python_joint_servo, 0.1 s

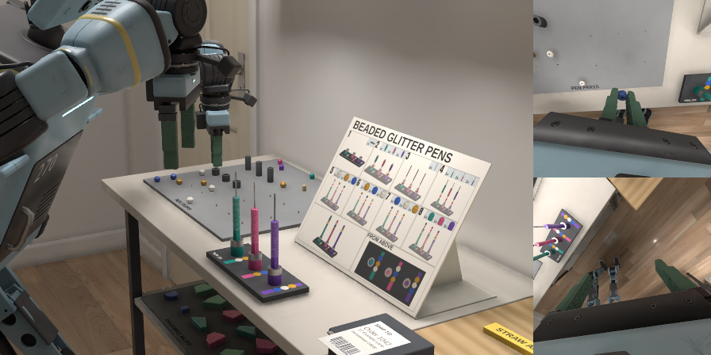R joints 142 57 -86 110 -67 109 -123, 424 -288 1134, 0 0 -100, 0 -100 0, 110. L joints 118 71 -88 132 93 -92 79, 374 301 950, 0 0 -100, 31 -95 0, 15. Torso joints 408. Base. Camera 688 -1443 1454, -11 95 -30, 99 11 0
right.servo_j([2.485, 1.000, -1.496, 1.926, -1.168, 1.898, -2.138])
right.gripper.move(0.110)
left.servo_j([2.057, 1.234, -1.532, 2.306, 1.615, -1.612, 1.383])
left.gripper.move(0.015)
torso.move(0.408)
base.move(0.000, 0.000, 0.000)

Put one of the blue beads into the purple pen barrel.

right.servo_j([2.482, 1.002, -1.497, 1.928, -1.169, 1.895, -2.139])
left.servo_j([2.080, 1.055, -1.508, 2.236, 1.652, -1.635, 1.544])
left.gripper.move(0.013)
torso.move(0.409)
